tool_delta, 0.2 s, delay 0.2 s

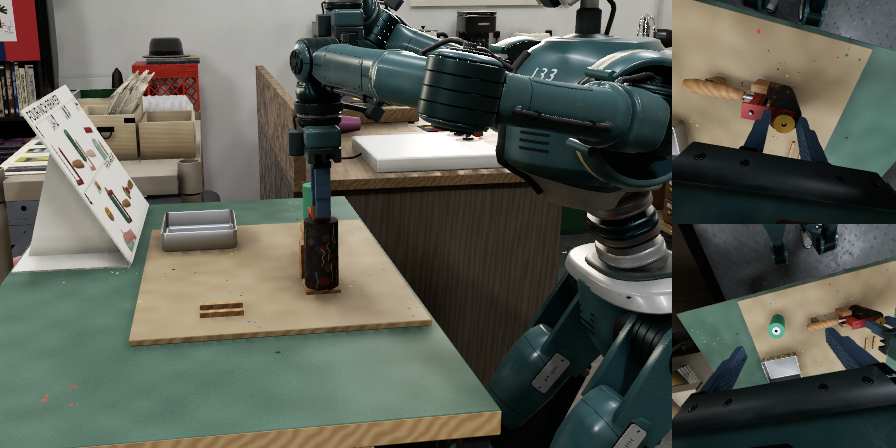R 13 136 1423, 0 100 0, 15 0 -99, 110. L -25 290 1179, 1 100 1, 15 0 -99, 36. Base. Camera 427, 0 26 97, 100 1 0

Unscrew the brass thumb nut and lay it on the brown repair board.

R500500500 L500500499500500586500 B500500500
